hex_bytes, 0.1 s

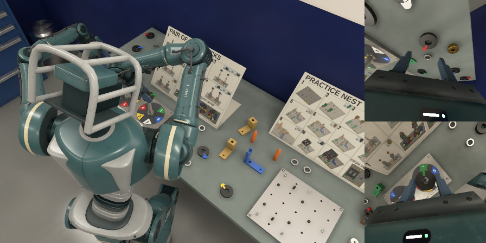R -151 884 785, 41 90 14, 33 0 -94, 49. L -385 974 1093, 44 90 1, -3 1 100, 67. Base. Camera 1038, 0 81 59, 100 0 0

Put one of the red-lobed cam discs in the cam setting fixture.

800800800800800800A5B80F80881380080080062F800800800
